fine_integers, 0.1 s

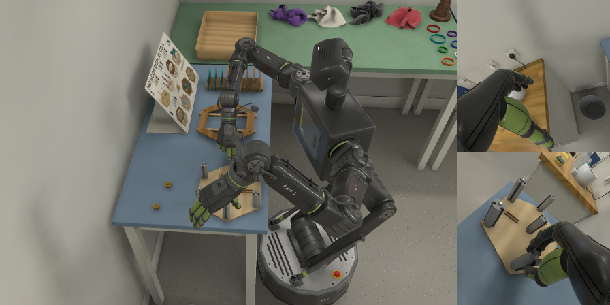R 355 -140 943, 2 3 -100, 33 94 4, 20, tips 15 29 124, 23 64 125, 6 64 125, -10 43 56, -22 41 51. L 523 340 1287, -1 0 -100, -100 0 1, 96, tips 15 12 123, 21 -106 124, 4 -106 125, -13 -107 122, -28 -104 102. Base. Camera 628 951 2207, -15 -65 -75, -96 26 -3
35541,-13953,94294,5264,30787,541,2028,1495,2855,12383,2325,6379,12526,646,6388,12528,-993,4296,5599,-2173,4147,5109,52339,34007,128689,22154,-22170,-173,9600,1507,1199,12309,2108,-10565,12424,399,-10619,12530,-1253,-10689,12155,-2813,-10438,10221,0,0,0

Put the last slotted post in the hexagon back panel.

35545,-13942,93068,5263,30767,538,533,1572,4058,12065,2236,5798,12373,620,5724,12295,-1005,4323,5580,-2098,4065,5184,52326,34018,128661,22154,-22163,-165,9600,1508,1198,12309,2108,-10565,12424,399,-10619,12530,-1253,-10689,12154,-2813,-10438,10221,0,-1,-4
